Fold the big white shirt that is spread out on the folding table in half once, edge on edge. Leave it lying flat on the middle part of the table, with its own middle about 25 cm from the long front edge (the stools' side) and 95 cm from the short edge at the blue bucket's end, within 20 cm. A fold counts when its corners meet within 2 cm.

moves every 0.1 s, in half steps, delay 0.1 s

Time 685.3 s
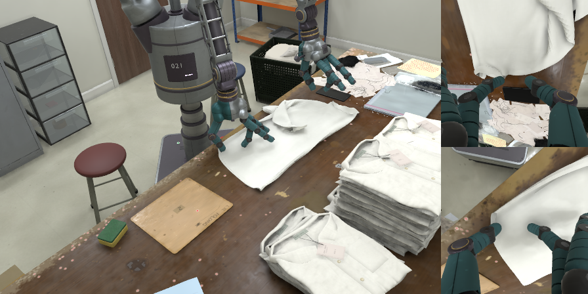C536 R490765613502600500598498519068t500451732i537660710m500547734r463660710e460580661 L593746691517597481435526572053t500542732i537336707m500461735r463336707e569551709

R505504505t500504500m500496500
R507504505t500504500m500496500
R507504505t500504500m500496500
R507504505t500504500m500496500
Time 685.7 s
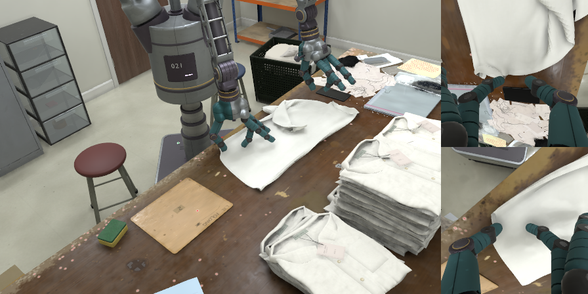C536 R491765613501600500598499520061t500453732i537659711m500542734r463660711e461580662 L593746691517597481435526572053t500542732i537336707m500461735r463336707e569551709

R507504505t500504500m500497501
R507504505t500504500m500497501
R507504505t500504500m500497501
R505504505t500504501m500497501
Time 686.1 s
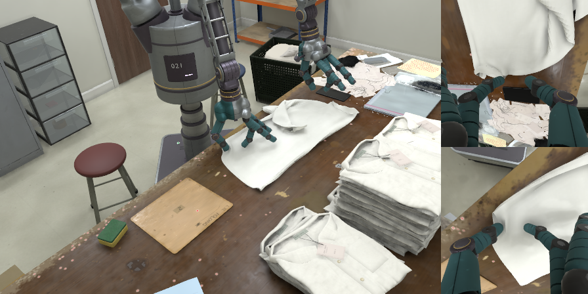C536 R492765613501600500598499520052t500456732i537659711m500536734r463660711e462581663 L593746691517597481435526572053t500542732i537336707m500461735r463336707e569551709

R507504505t500504500m500496500
R507506505t500504500m500496500
R507506505t500505500m500496501
R507504505t500500501m500497501
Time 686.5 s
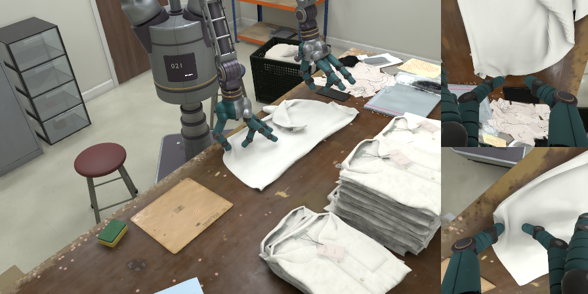C536 R494765614501600500598499520045t500458732i537659711m500531734r463660711e462581664 L593746691517597481435526572053t500542732i537336707m500461735r463336707e569551709

R507504505t500499500m500497501
R507504505m500496500
R507504505m500496501
R507504505m500496501
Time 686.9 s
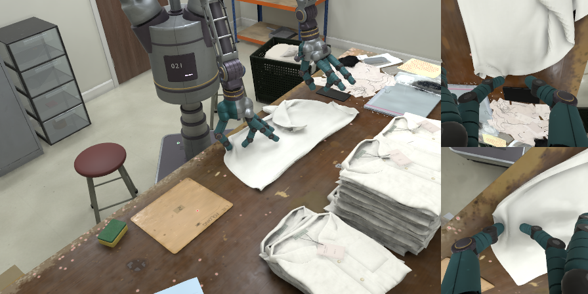C536 R495765614501600500598499520040t500457732i537659711m500525734r463660711e463582664 L593746691517597481435526572053t500542732i537336707m500461735r463336707e569551709

R505502505m500496501
R505502505t500500501m500496500
R505502505m500496500
R505502505m500496500
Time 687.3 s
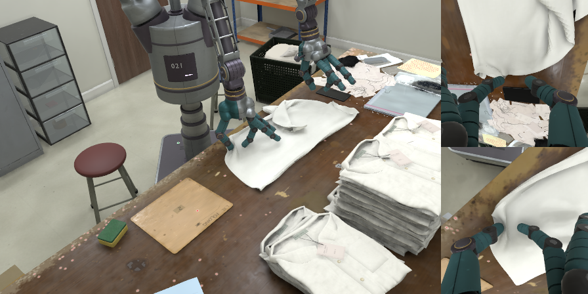C536 R497765614501600500598499520034t500456732i537659711m500519734r463659711e464582665 L593746691517597481435526572053t500542732i537336707m500461735r463336707e569551709

R503502505t500501500m500496501
Rm500496500
Rm500496500
Rm500495500
